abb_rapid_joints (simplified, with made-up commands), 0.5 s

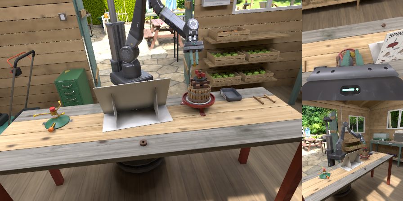R joints -39 29 99 -49 49 -79, 554 183 311, 52 -31 -79, -50 -86 0, 16. Torso joints 511. Base. Camera 1309 -538 663, -76 42 -50, 52 85 -7
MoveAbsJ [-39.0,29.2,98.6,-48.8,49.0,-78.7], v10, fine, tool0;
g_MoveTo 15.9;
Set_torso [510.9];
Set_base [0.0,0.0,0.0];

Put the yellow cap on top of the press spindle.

MoveAbsJ [-43.4,31.4,100.2,-52.2,43.2,-78.6], v150, fine, tool0;
g_MoveTo 0.0;
Set_base [-0.1,-0.1,0.0];
